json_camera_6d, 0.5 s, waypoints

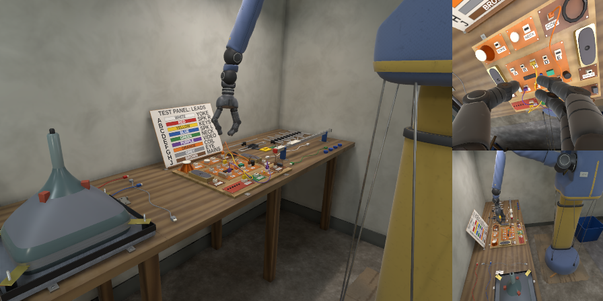R -3 -94 1389, -6 99 8, 93 3 35, 31, tips 0 -28 177, 15 26 178, -15 26 178. Base. Camera 1232, 0 -96 -29
{"arm": {"position": [-0.003, -0.094, 1.389], "rotation": [-0.351, -0.100, 0.931, 0.934, 0.028, 0.355], "gripper": 0.031, "thumb": [0.000, -0.028, 0.177], "index": [0.015, 0.026, 0.178], "middle": [-0.015, 0.026, 0.178]}, "base": [0.000, 0.000, 0.000]}

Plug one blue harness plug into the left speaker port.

{"arm": {"position": [-0.003, -0.094, 1.389], "rotation": [-0.351, -0.100, 0.931, 0.934, 0.028, 0.355], "gripper": 0.150, "thumb": [0.000, -0.088, 0.177], "index": [0.015, 0.089, 0.178], "middle": [-0.015, 0.090, 0.178]}, "base": [0.000, 0.000, 0.000]}
